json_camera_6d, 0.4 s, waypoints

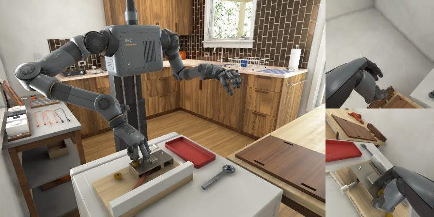R -90 179 712, 6 94 33, 82 14 -56, 36, tips 17 20 124, 26 73 125, 6 73 123, -13 40 67. L 320 -88 895, 18 85 -49, -10 51 85, 36, tips 17 -21 124, 26 -73 125, 6 -73 124, -13 -40 67. Camera 482, -4 -94 -33
{"right": {"position": [-0.090, 0.179, 0.712], "rotation": [0.570, -0.301, 0.764, 0.819, 0.143, -0.555], "gripper": 0.036, "thumb": [0.017, 0.020, 0.124], "index": [0.026, 0.073, 0.125], "middle": [0.006, 0.073, 0.123], "ring": [-0.013, 0.040, 0.067]}, "left": {"position": [0.320, -0.088, 0.895], "rotation": [-0.978, 0.103, -0.179, -0.103, 0.511, 0.853], "gripper": 0.036, "thumb": [0.017, -0.021, 0.124], "index": [0.026, -0.073, 0.125], "middle": [0.006, -0.073, 0.124], "ring": [-0.013, -0.040, 0.067]}}

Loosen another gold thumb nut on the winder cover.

{"right": {"position": [-0.097, 0.185, 0.700], "rotation": [0.814, -0.235, 0.531, 0.578, 0.235, -0.782], "gripper": 0.036, "thumb": [0.017, 0.021, 0.124], "index": [0.026, 0.073, 0.125], "middle": [0.006, 0.073, 0.125], "ring": [-0.013, 0.040, 0.067]}, "left": {"position": [0.320, -0.088, 0.895], "rotation": [-0.978, 0.103, -0.180, -0.103, 0.511, 0.853], "gripper": 0.036, "thumb": [0.017, -0.021, 0.124], "index": [0.026, -0.073, 0.125], "middle": [0.006, -0.074, 0.124], "ring": [-0.013, -0.040, 0.067]}}
